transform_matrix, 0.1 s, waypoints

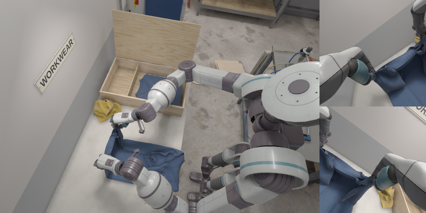R 747 1 1059, 27 2 -96, 96 7 28, 0, tips 19 54 151, 26 70 154, 6 66 153. L 743 239 1060, 28 -1 -96, -96 7 -28, 0, tips 19 -52 151, 25 -70 154, 6 -66 153. Base. Camera 460 500 2146, 5 -54 -84, -98 -19 6
right matrix: -0.073 0.959 0.274 0.747 0.997 0.068 0.025 0.001 0.005 0.275 -0.961 1.059; gripper: 0.000; thumb: 0.019 0.054 0.151; index: 0.026 0.070 0.154; middle: 0.006 0.066 0.153
left matrix: -0.074 -0.957 0.280 0.743 -0.997 0.074 -0.013 0.239 -0.008 -0.280 -0.960 1.060; gripper: 0.000; thumb: 0.019 -0.052 0.151; index: 0.025 -0.070 0.154; middle: 0.006 -0.066 0.153
base: 0.000 0.000 0.000

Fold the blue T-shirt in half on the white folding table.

right matrix: -0.073 0.960 0.271 0.701 0.997 0.069 0.023 0.000 0.003 0.272 -0.962 1.080; thumb: 0.025 0.081 0.139; index: 0.029 0.047 0.144; middle: 0.007 0.057 0.149
left matrix: -0.073 -0.960 0.270 0.696 -0.997 0.072 -0.012 0.238 -0.008 -0.270 -0.963 1.081; thumb: 0.025 -0.081 0.138; index: 0.029 -0.048 0.145; middle: 0.007 -0.058 0.149
